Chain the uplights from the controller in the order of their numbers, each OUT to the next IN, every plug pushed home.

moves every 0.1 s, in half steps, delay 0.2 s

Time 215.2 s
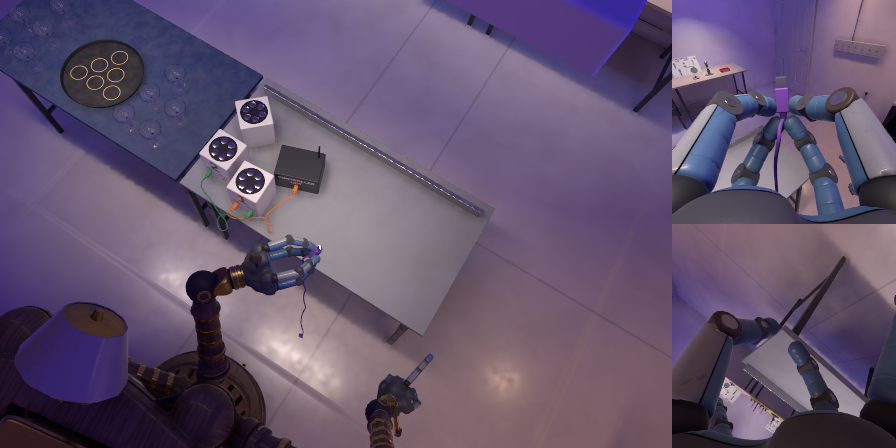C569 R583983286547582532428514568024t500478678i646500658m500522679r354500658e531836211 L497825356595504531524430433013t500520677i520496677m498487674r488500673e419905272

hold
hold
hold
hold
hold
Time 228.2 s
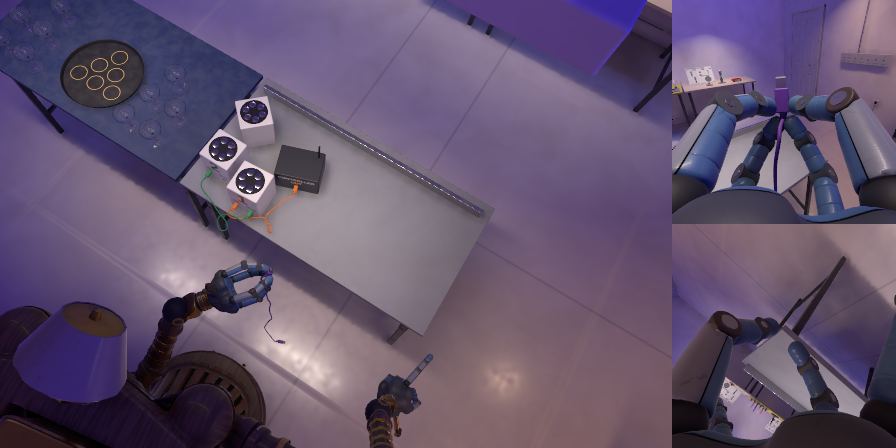C569 R583983286547582532428514568024t500478678i646500658m500522679r354500658e531836212 L464881357593486535515430430013t500520677i519496677m498487674r488500673e348969284

L488516498500498500500e464512524
L486518500e455514536
L486516500502500498500e456512540
L486512498e470506515
L486514498500500498500e480502489
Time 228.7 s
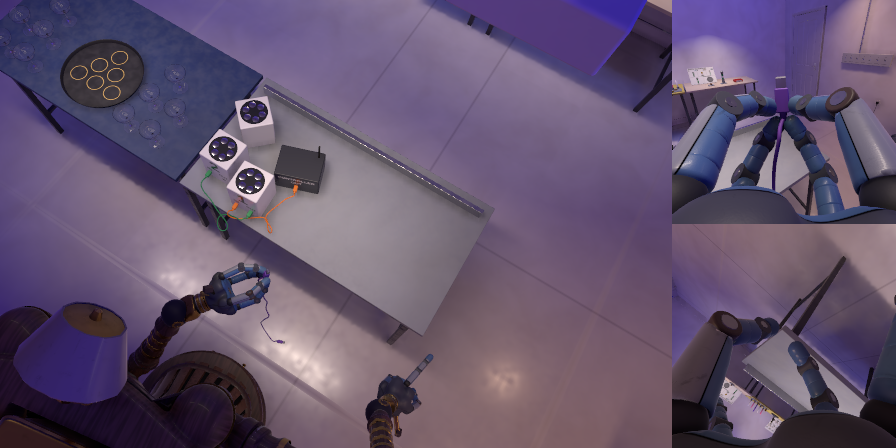C569 R583983286547582532428514568024t500478678i646500658m500522679r354500658e531836212 L461886357592484535515430430013t500520677i519496677m498487674r488500673e336972293

L489504498e486502502
L495486497502500498500e496504535
L496474499502500498500e498506561
L496476499e490506583
L496478499502500498500e480502613
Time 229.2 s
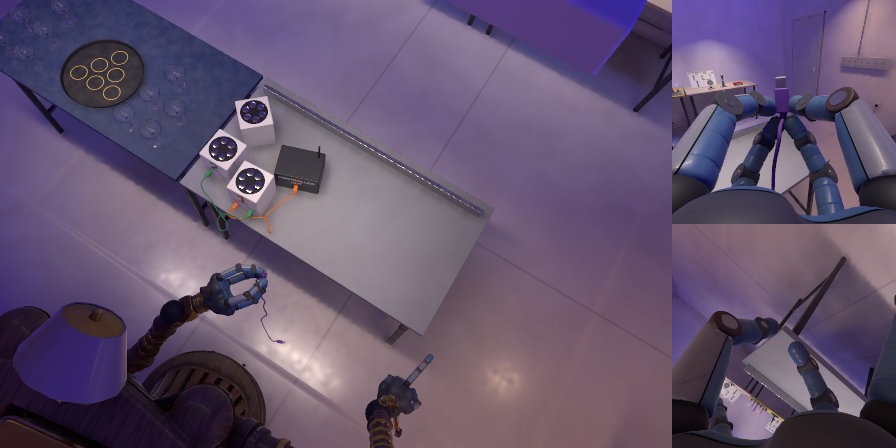C569 R583983286547582532428514568024t500478678i646500658m500522679r354500658e531836212 L460885356592482535514430429013t500520677i519496677m498487674r488500673e333973298

L495476497501500496500e480496621
L495470495501502494500e493490603
L497464496501502496500
L503454493501502496500
L505448495501502496500
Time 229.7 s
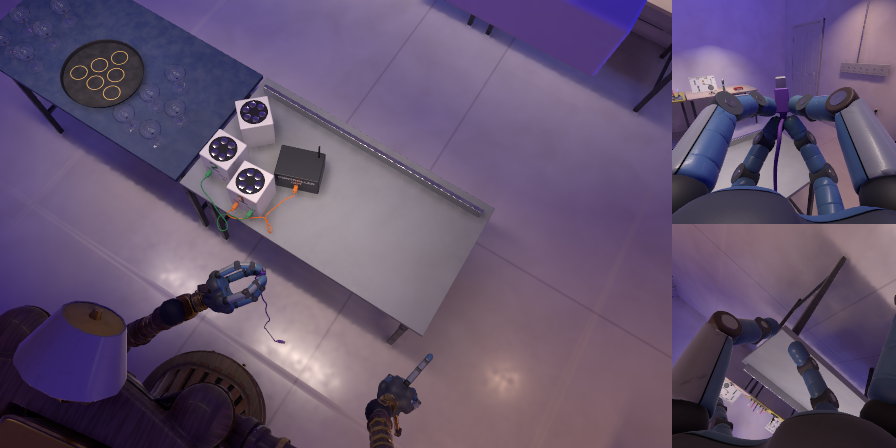C569 R583983286547582532428514568024t500478678i646500658m500522679r354500658e531836212 L460877356591479535511431429013t500520677i519496677m498487674r488500673e329972325

L506446497501502496500e538466593
L508432497503502495500e551456601
L509414494503502493500e569442606
L511402492503502493500e580430602
L513396492503502491500e586424587
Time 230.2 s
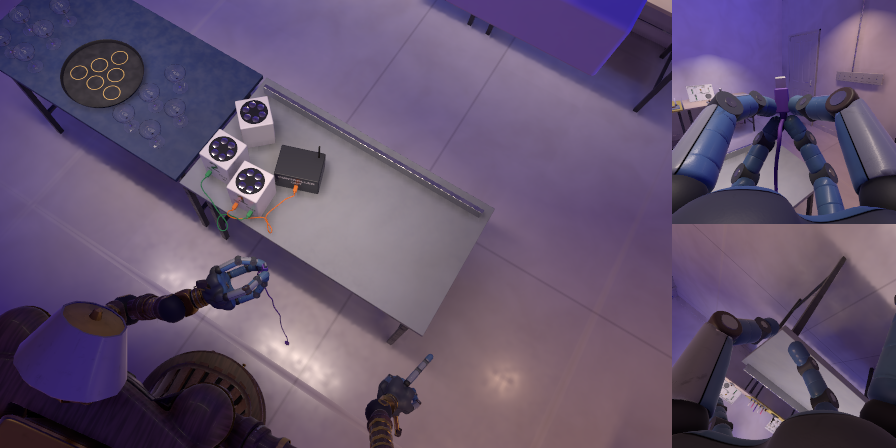C569 R583983286547582532428514568024t500478678i646500658m500522679r354500658e531836211 L463859355591475533507431428013t500520677i519496677m498487674r488500673e341961353

L513396492503502491500e588424566
L513396492503502491500e585422557
L511394492503502491500e578414554
L511394492503502491500e573410549
L511396494503502491500e567408539
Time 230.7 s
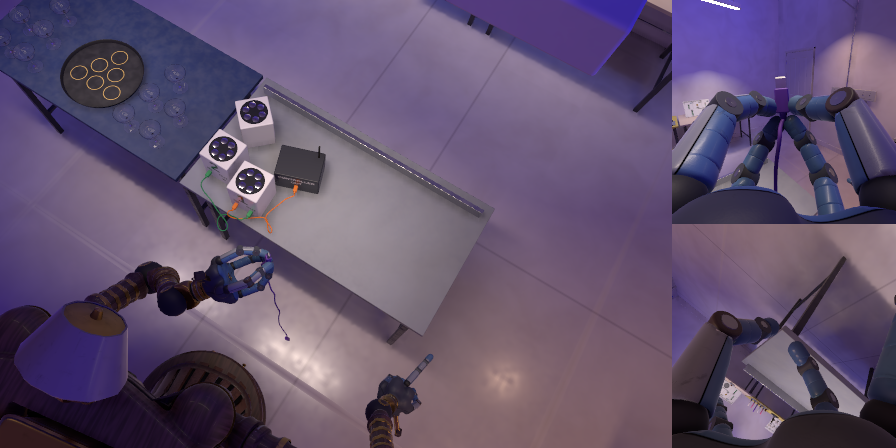C569 R583983286547582532428514568024t500478678i646500658m500522679r354500658e531836211 L468830354590468530501432426013t500520677i519496677m498487674r488500673e364938374

L511396494503502491500e564412530
L513394492503502491500e564416520
L513394492503500491500e563418512
L511394492503500491500e556420509
L511396492503502491500e551420504
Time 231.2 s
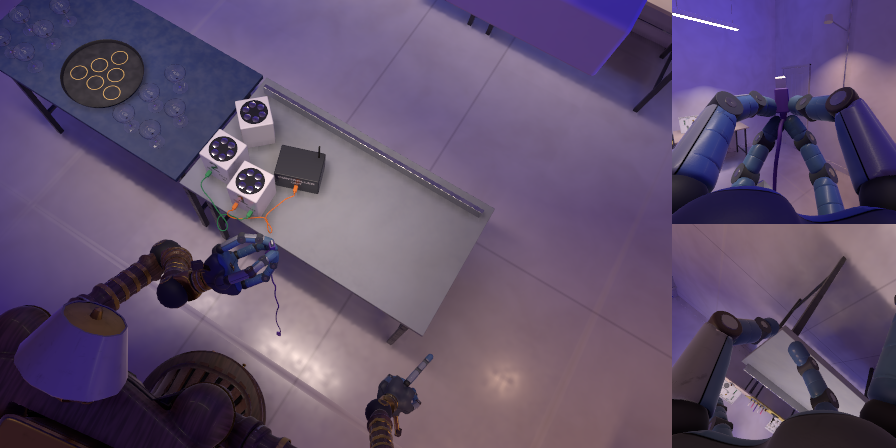C569 R583983286547582532428514568024t500478678i646500658m500522679r354500658e531836211 L473801352588462528496434425013t500520677i519496677m498487674r488500673e382914383

L511396492503502491500e547420500
L511394492503502491500e554432483
L511394494503502491500e569452452
L513396492503502491500e581464426
L512396490503502491500e581464415
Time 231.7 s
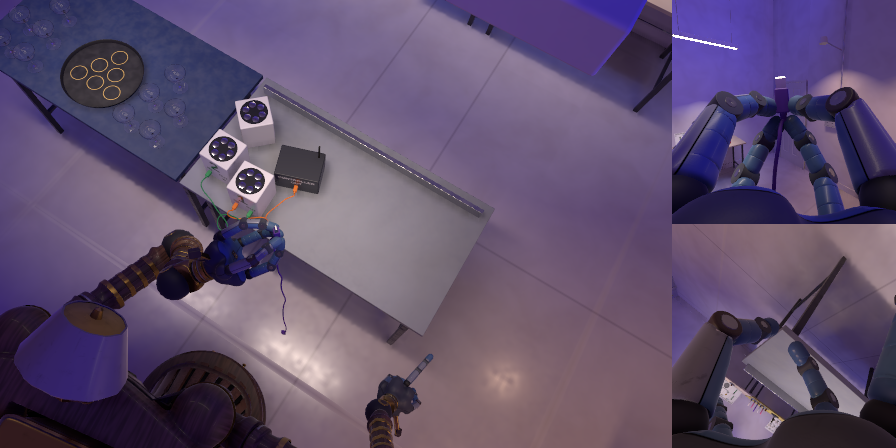C569 R583983286547582532428514568024t500478678i646500658m500522679r354500658e531836211 L478772351586456526490436424013t500520677i519496677m498487674r488500673e397893380

L511396492502500489500e578460408
L511396494502500489500e572454407
L511398494503500491500e564446408
L511396494503500491500
L513396494502500489500
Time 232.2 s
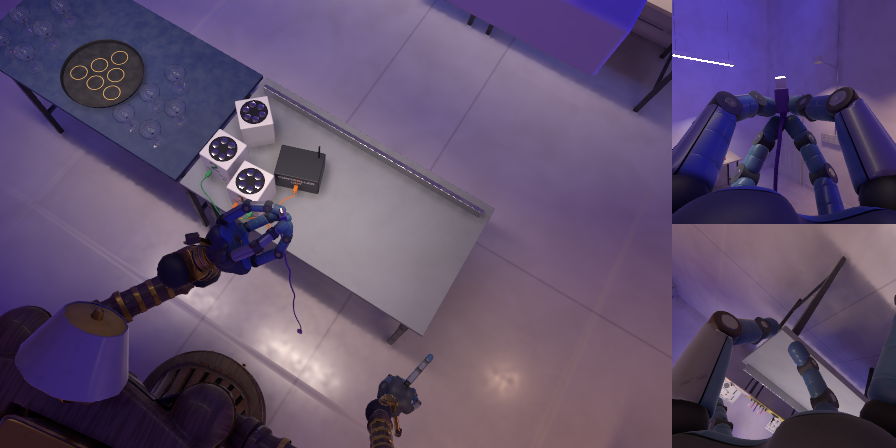C569 R583983286547582532428514568024t500478678i646500658m500522679r354500658e531836211 L483743349583449523484439422013t500520677i519496677m498487674r488500673e418879357

L511396494502500489500
Re502504502 L509396494502500489500e510418484
L511396492503500491500e504416487
L513396492503500491500e501416484
L512396490503500491500e499416480
